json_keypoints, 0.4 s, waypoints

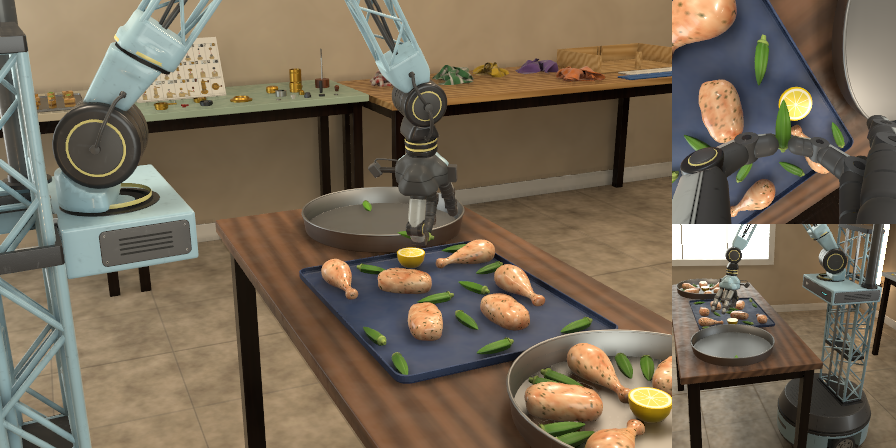R 640 -24 82, 12 12 -99, 67 72 17, 10, tips 0 -19 158, 30 111 168, 0 15 160, -30 110 168. Base. Camera -92 -1344 604, 36 88 -31, 92 -39 -3
{"arm": {"points": [625.8, -38.9, 200.3, 629.6, -35.0, 79.4, 649.9, -13.1, 84.6], "thumb": [0.0, -18.8, 157.9], "index": [30.3, 111.4, 167.5], "middle": [0.0, 14.8, 159.6], "ring": [-30.3, 110.3, 168.0]}, "base": [0.0, 0.0, 0.000]}

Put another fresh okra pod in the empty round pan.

{"arm": {"points": [662.9, 76.1, 196.2, 676.5, 81.4, 76.7, 694.8, 88.5, 80.7], "thumb": [0.0, -17.2, 157.2], "index": [30.3, 111.3, 167.6], "middle": [0.0, 12.1, 158.1], "ring": [-30.3, 110.2, 168.1]}, "base": [-0.2, 0.0, 0.000]}
